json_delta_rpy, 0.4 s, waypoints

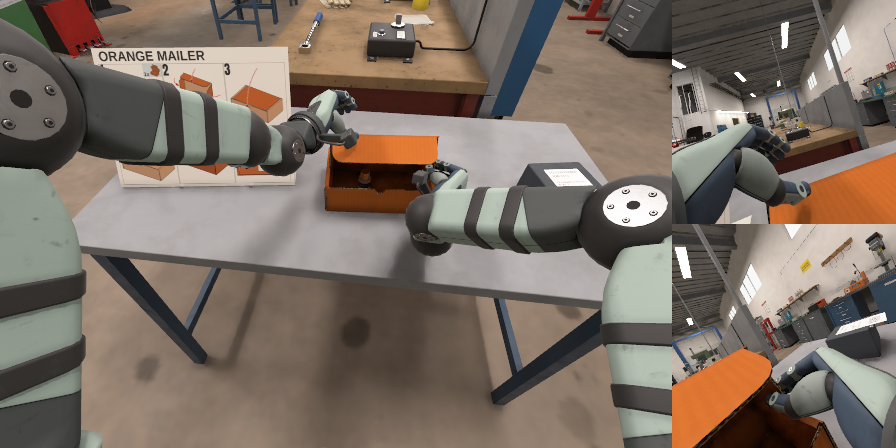R 686 -130 105, 92 36 -13, 38 -92 13, 0, tips 12 28 105, 19 40 105, 4 40 104, -10 39 102. L 666 47 202, 57 -56 -60, -80 -21 -56, 43, tips 13 -12 105, 18 -67 105, 3 -67 105, -10 -68 102. Base. Camera 133 10 495, 67 9 -73, 12 -99 0

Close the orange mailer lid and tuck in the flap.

{"right": {"position": {"x": 0.1, "y": 0.3, "z": -0.3}, "rotation": {"roll": -0.1, "pitch": 0.0, "yaw": 0.1}, "thumb": {"thumb_x": -1.3, "thumb_y": 11.4, "thumb_z": -3.4}, "index": {"index_x": -1.5, "index_y": -6.4, "index_z": -3.0}, "middle": {"middle_x": 0.0, "middle_y": -0.5, "middle_z": -0.2}, "ring": {"ring_x": 0.1, "ring_y": -0.2, "ring_z": -0.1}}, "left": {"position": {"x": 5.1, "y": -45.5, "z": -19.1}, "rotation": {"roll": 9.3, "pitch": 2.4, "yaw": -6.4}, "grip": 0.54, "thumb": {"thumb_x": 0.2, "thumb_y": 0.1, "thumb_z": 0.2}, "index": {"index_x": 0.0, "index_y": -0.2, "index_z": 0.0}}, "base": {"forward": 0.1, "left": -0.1, "turn_left": 0.0}}
